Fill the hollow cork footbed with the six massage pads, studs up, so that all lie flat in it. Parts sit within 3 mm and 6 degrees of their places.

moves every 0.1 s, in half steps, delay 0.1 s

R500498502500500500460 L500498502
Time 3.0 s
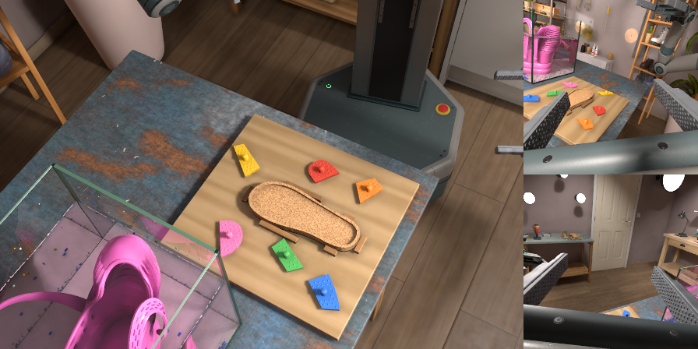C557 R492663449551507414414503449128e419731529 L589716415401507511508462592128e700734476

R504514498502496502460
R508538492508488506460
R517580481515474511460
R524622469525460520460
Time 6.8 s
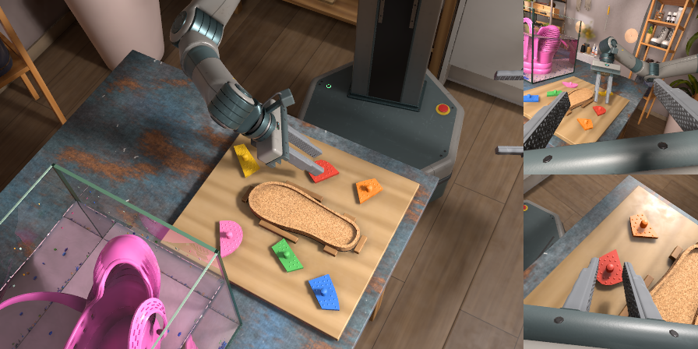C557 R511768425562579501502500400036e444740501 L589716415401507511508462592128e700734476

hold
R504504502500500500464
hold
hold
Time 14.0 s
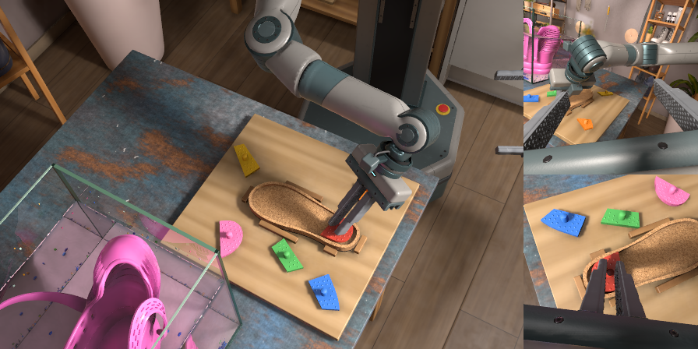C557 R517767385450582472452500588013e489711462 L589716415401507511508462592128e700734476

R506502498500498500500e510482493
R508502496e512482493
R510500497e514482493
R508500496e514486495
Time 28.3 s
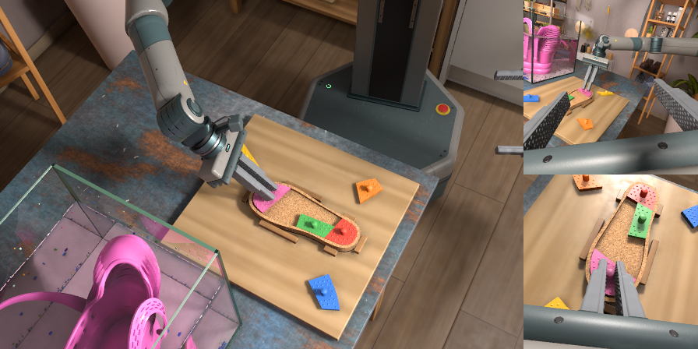C557 R485768407559579484474500403012e424701500 L589716415401507511508462592128e700734476

R494502506500488500500
R496502504500492500500
hold
hold
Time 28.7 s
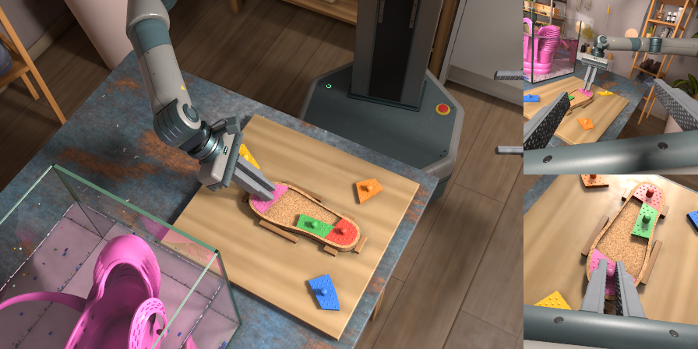C557 R484768407560579488480500402012e425702498 L589716415401507511508462592128e700734476

hold
R498498502500500500510
hold
hold
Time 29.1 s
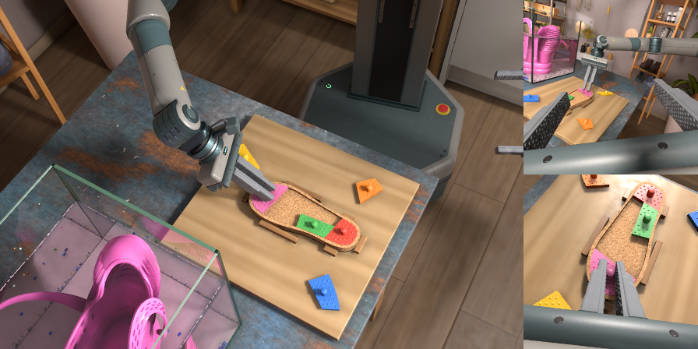C557 R484768407560579488480500402022e425702498 L589716415401507511508462592128e700734476

hold
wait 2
R500480504
R498462506500500500513
R489452519500498502500
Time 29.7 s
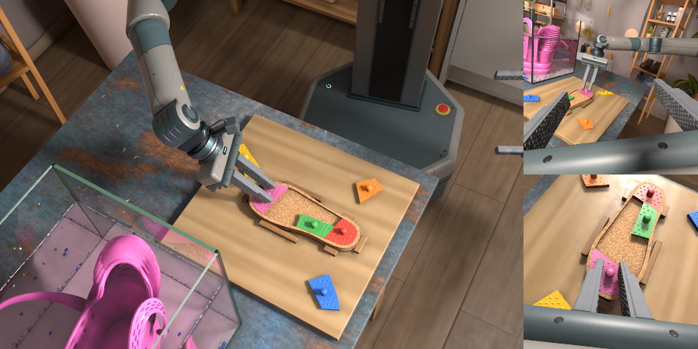C557 R484767407560579488480500402024e425702498 L589716415401507511508462592128e700734476

R476456539500496502500
R458470570500494504500
R440482597500492504500
R429496614502490504500e440482593
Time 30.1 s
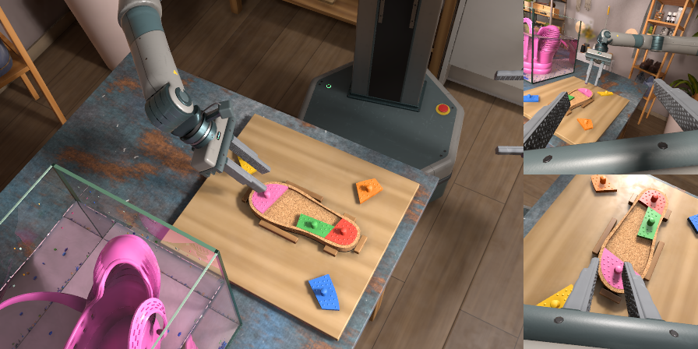C557 R479761415559580489482499402035e419697505 L589716415401507511508462592128e700734476

R427510620502490504500
R438524604502490504500
R451532583502492504500
R471526550
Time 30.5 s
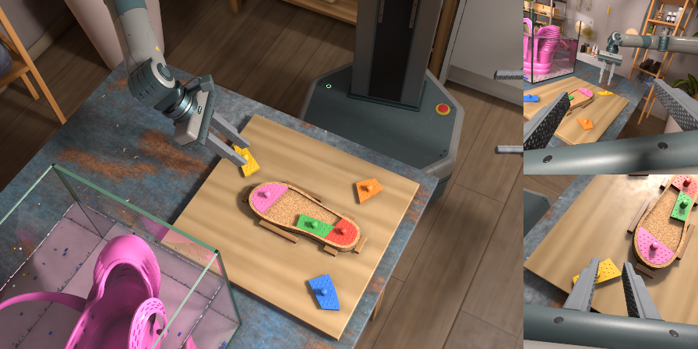C557 R469763431558581492487499401035e412696517 L589716415401507511508462592128e700734476

R484516527
hold
hold
hold
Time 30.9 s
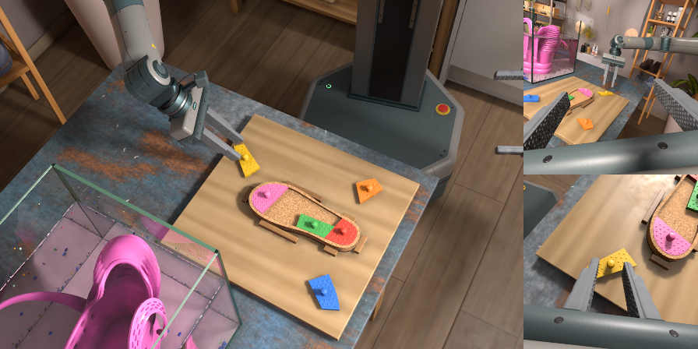C557 R466766435557582493489500401035e410697522 L589716415401507511508462592128e700734476

R518518499
R532536496
R536540496
R526530498
hold
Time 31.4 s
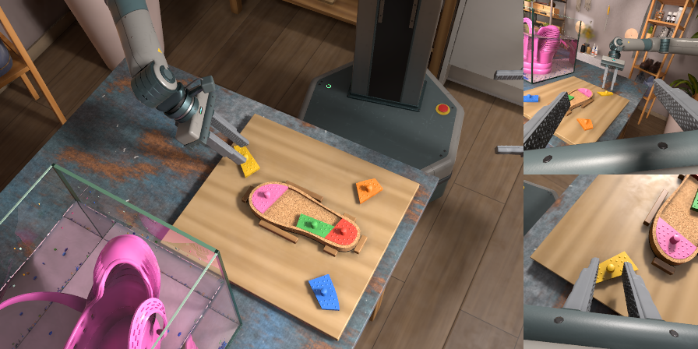C557 R470770435557582493489500401035e411699520 L589716415401507511508462592128e700734476

R506506502500500500464
R502500502
hold
hold
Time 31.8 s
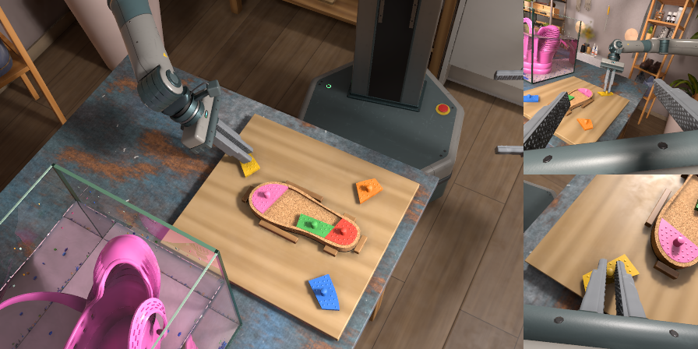C557 R471772434557582493489500401013e411700520 L589716415401507511508462592128e700734476

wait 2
R500466502
R502436500500502500500
R508416492500514500500
R517422485500528500500
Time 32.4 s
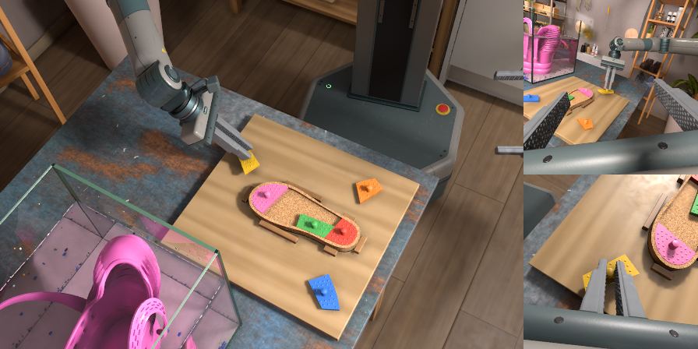C557 R472765434557582493487500401013e411697520 L589716415401507511508462592128e700734476

R530440468500552500500
R539462456500570500500e491470511
R543478449498580500500e496470502
R543488449498582498500
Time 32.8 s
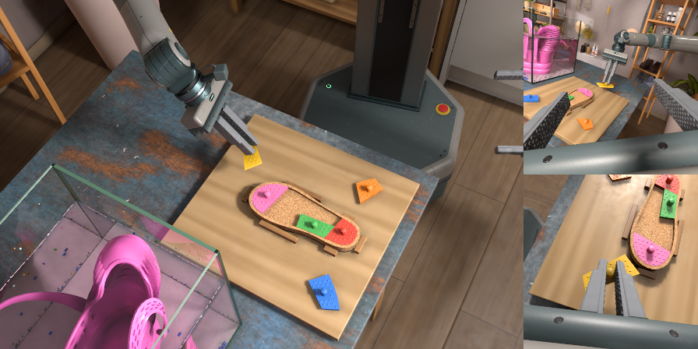C557 R476758429552583479462500408013e409693522 L589716415401507511508462592128e700734476

R541492450498580498500
R541494454498578498500
R541496456498576498500e520522461
R543496455498580498500e531554450
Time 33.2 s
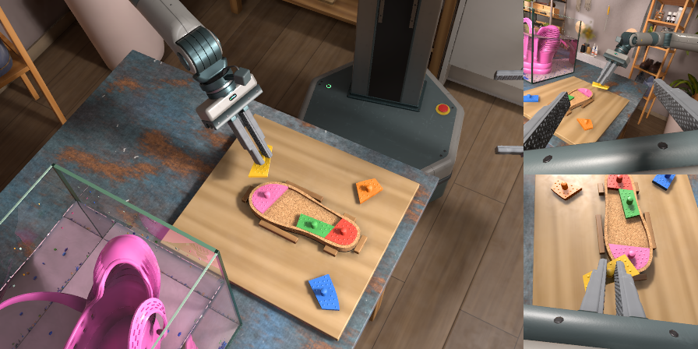C557 R483757420536582456423500436013e410689519 L589716415401507511508462592128e700734476

R541496450498586498500e544568433
R541496448498592498500
R539494448498596500500
R541494450498596500500e589534381
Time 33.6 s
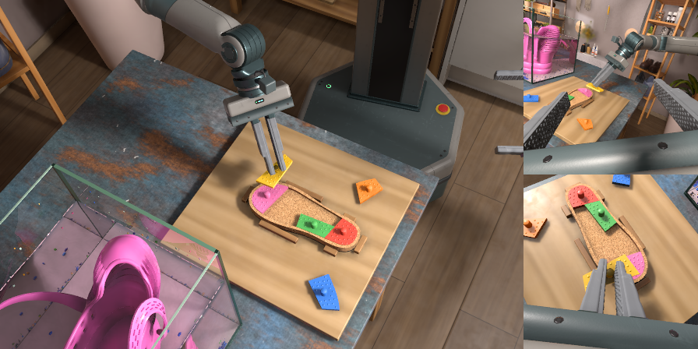C557 R490757413513582445403500477013e418699507 L589716415401507511508462592128e700734476

R541494452498596500500e604516372
R541494454498596500500e620512369
R541494456498596502500e634516372
R542496460498596502500e643520380
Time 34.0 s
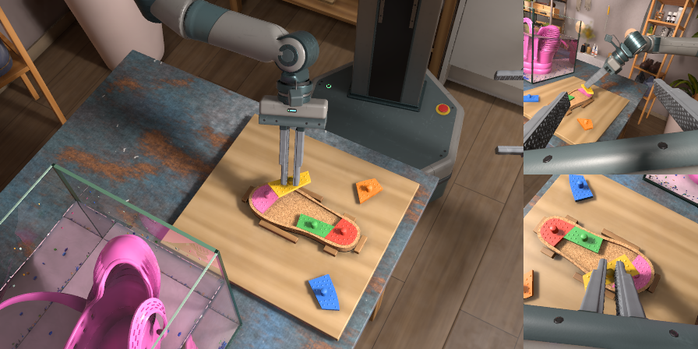C557 R496757405485582445404501528013e435702487 L589716415401507511508462592128e700734476

R544500465498596502500e651504387
R544504467500596500500e655474393
R544510469500592500500e654452403
R538516474500578500500e637450422
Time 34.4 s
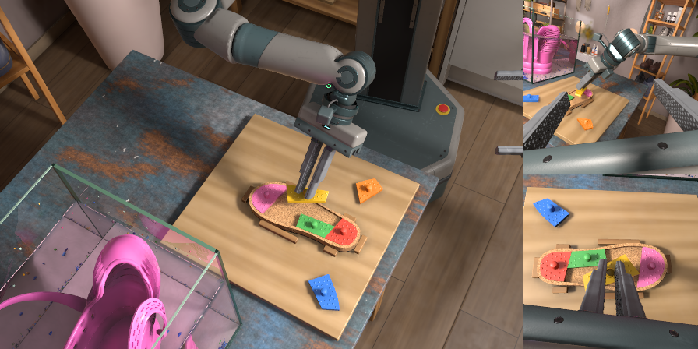C557 R502758399462582458426500567013e452702474 L589716415401507511508462592128e700734476

R529522482498562500500e612464445
R517532489498538500500e570486470
R506538496498520500500
R502532500
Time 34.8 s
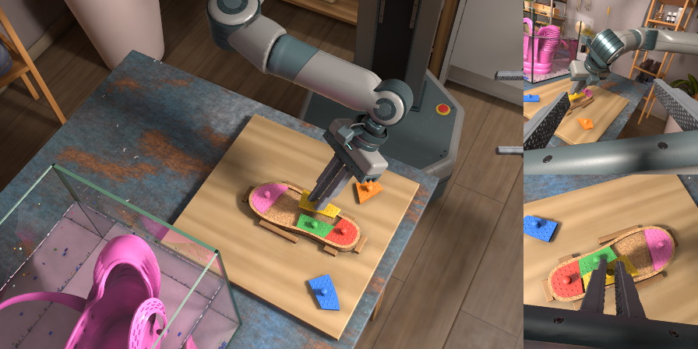C557 R507762396450582472452500588013e471695464 L589716415401507511508462592128e700734476

hold
hold
hold
hold
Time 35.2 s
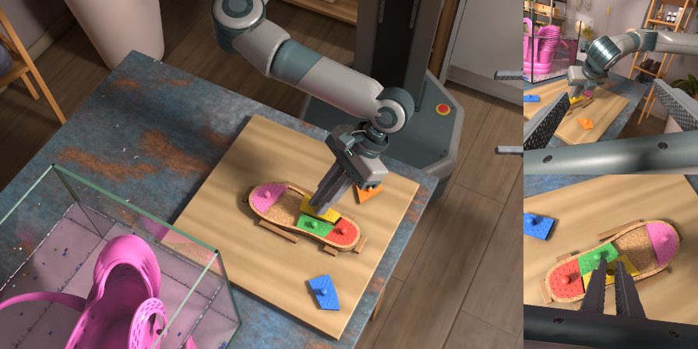C557 R507765396449582473453500588013e473697463 L589716415401507511508462592128e700734476

hold
R496498504
R494500504500504500500
R494502504
R496506502
R498508502
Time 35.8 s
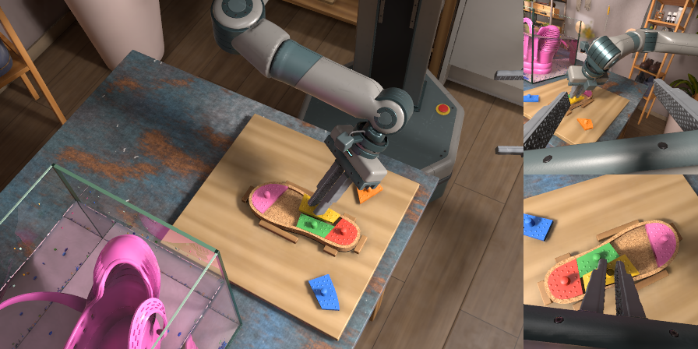C557 R507766396449582474454500589013e473697464 L589716415401507511508462592128e700734476

R500510502
R500510502
R504508500
R506506500
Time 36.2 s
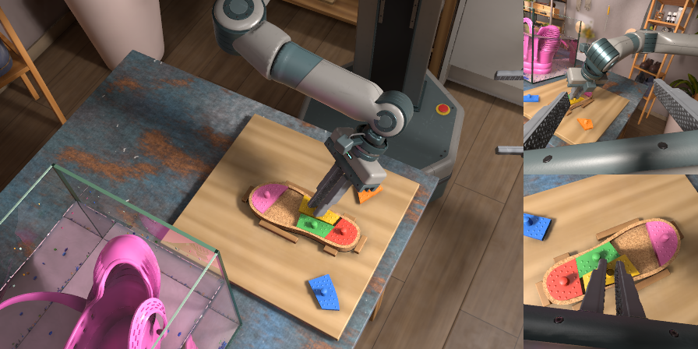C557 R507767396449582474455500589013e474698464 L589716415401507511508462592128e700734476

R508502498
R506502498
R504500500
hold
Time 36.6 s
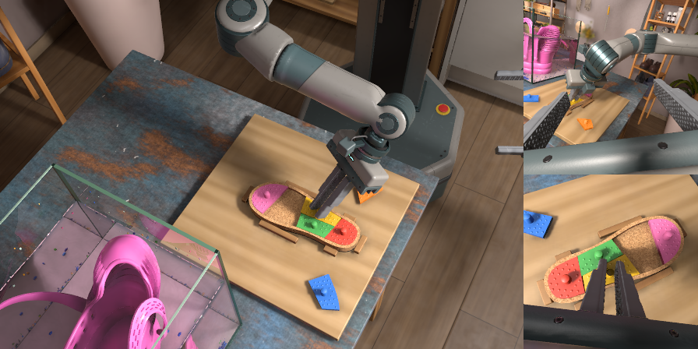C557 R508768395449582474455500589013e475699463 L589716415401507511508462592128e700734476

hold
R500498502500502500510
R500498502500502500509
hold
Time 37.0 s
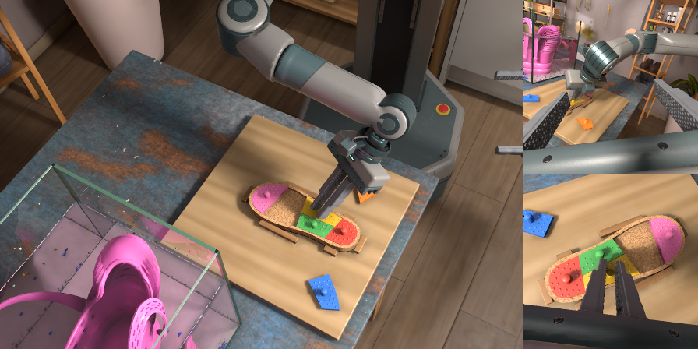C557 R508768395449582474455500589023e476699463 L589716415401507511508462592128e700734476

hold
hold
hold
R498478502
R500462504498498500514
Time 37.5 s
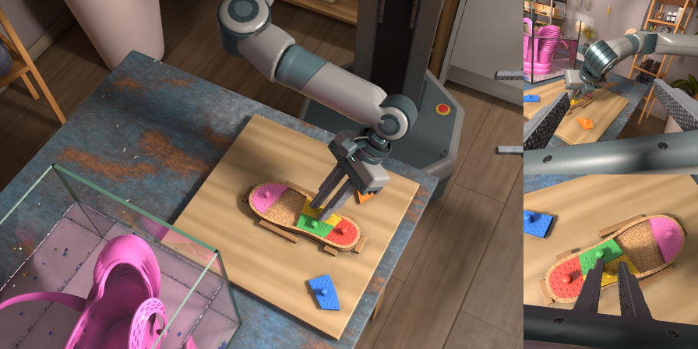C557 R508768395449582474456500590022e476699463 L589716415401507511508462592128e700734476

R506452506498486500500
R515458513500472500500
R529468520500450500500
R538478528500432500500
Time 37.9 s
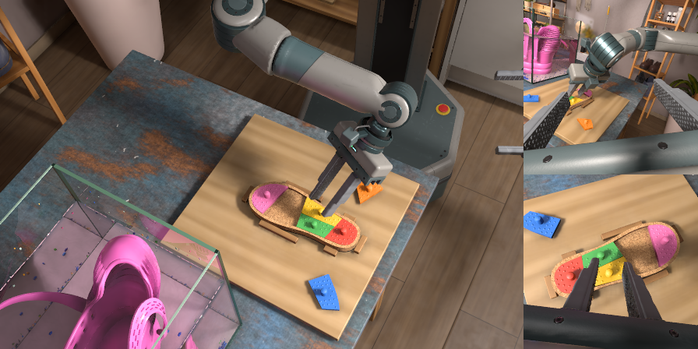C557 R510762396451582470448500585036e473696463 L589716415401507511508462592128e700734476

R548488535500418500500
R554492539500412500500
R558496540500410500500
R560498542502408500500e434482532
